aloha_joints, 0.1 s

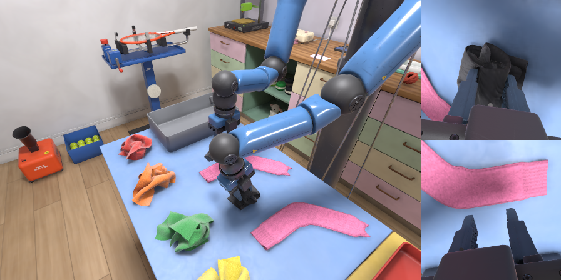R joints -16 9 98 0 -107 -74, 472 -100 102, 0 0 -100, 100 0 0, 40. L joints -16 33 48 6 -100 108, 522 63 41, -33 -1 -94, 94 3 -33, 34. Torso joints 757. Base. Camera 850 402 607, -42 -66 -62, -83 56 -3
[-0.282, 0.578, 0.838, 0.108, -1.739, 1.887, 0.36, -0.286, 0.160, 1.705, 0.004, -1.866, -1.287, 0.42, 0.757, 0.000, 0.000, 0.000]

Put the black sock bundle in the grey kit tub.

[-0.285, 0.550, 0.924, 0.090, -1.742, 1.888, 0.36, -0.286, 0.160, 1.705, 0.004, -1.866, -1.287, 0.42, 0.757, 0.000, 0.000, 0.000]
